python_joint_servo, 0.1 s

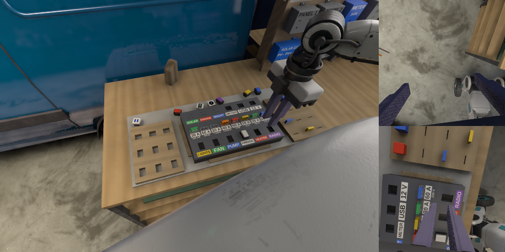R joints 74 95 -78 126 -91 86 -47, 311 -413 93, 0 0 -100, -98 21 0, 21. L joints 123 79 -95 111 -73 113 -133, 349 400 276, 0 0 -100, 20 -98 0, 128. Torso joints 286. Base. Head -28 53. Camera 135 -35 505, 53 -28 -80, -47 -88 0
right.servo_j([1.292, 1.652, -1.369, 2.193, -1.595, 1.496, -0.819])
right.gripper.move(0.021)
left.servo_j([2.144, 1.383, -1.650, 1.940, -1.277, 1.981, -2.322])
left.gripper.move(0.128)
torso.move(0.286)
base.move(0.000, 0.000, 0.000)
head.move(-0.487, 0.934)

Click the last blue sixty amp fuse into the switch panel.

right.servo_j([1.373, 1.734, -1.453, 2.094, -1.584, 1.491, -1.001])
left.servo_j([2.145, 1.382, -1.649, 1.939, -1.276, 1.983, -2.321])
torso.move(0.285)
head.move(-0.488, 0.933)
